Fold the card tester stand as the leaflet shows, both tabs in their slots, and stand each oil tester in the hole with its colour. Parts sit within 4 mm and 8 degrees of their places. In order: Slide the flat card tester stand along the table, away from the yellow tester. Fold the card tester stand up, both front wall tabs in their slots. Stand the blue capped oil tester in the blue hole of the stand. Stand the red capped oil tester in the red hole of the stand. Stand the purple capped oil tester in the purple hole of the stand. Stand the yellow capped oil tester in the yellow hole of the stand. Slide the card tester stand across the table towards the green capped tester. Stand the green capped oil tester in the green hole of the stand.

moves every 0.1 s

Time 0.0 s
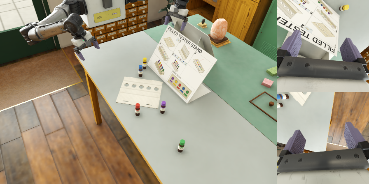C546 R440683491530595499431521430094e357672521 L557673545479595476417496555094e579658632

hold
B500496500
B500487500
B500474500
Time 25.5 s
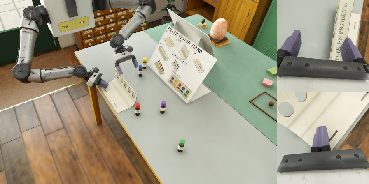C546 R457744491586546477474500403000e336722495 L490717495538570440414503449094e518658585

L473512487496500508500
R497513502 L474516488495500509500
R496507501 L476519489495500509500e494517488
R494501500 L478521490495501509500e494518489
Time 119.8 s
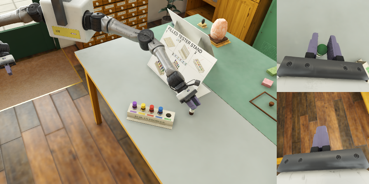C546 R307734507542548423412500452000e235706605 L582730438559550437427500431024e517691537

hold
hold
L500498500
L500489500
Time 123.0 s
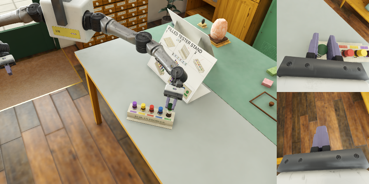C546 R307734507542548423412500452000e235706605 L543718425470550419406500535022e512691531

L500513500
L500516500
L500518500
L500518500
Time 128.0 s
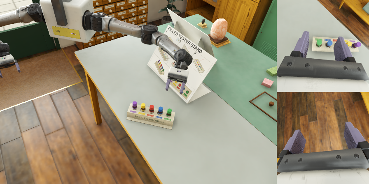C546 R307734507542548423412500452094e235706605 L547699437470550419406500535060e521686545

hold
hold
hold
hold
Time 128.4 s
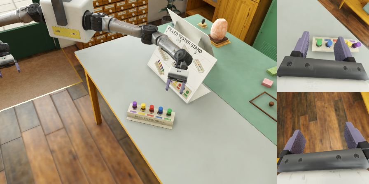C546 R307734507542548423412500452094e235706605 L547699437470550419406500535060e521686545

done
